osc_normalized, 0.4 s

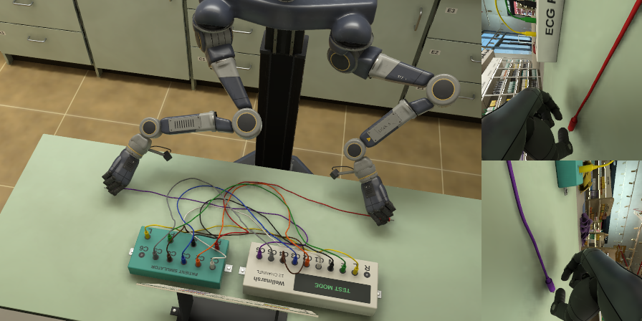R 486 -476 23, 14 -70 -71, 99 13 6, 6, tips 18 32 105, 18 62 107, 6 44 74, -10 40 66, -21 39 59. L 438 408 23, 5 71 -71, -100 2 -6, 5, tips 18 -32 105, 18 -62 107, 6 -43 74, -10 -40 65, -21 -39 59. Base. Camera 1362 103 1427, -60 -10 -80, -18 98 1

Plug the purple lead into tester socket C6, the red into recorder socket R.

[-0.005, 0.000, -0.125, -0.005, 0.003, 0.009, 0.95, 0.000, 0.007, -0.001, 0.003, -0.006, -0.001, 0.006, -0.001, 0.002, 0.000, 0.000, 0.000, 0.000, 0.000, 0.000, 0.002, 0.005, -0.121, 0.000, 0.000, 0.007, 0.96, 0.002, -0.007, -0.002, 0.001, 0.008, -0.001, 0.000, 0.000, 0.000, 0.000, 0.000, 0.000, 0.000, 0.000, 0.000, 0.000, 0.000, 0.000]
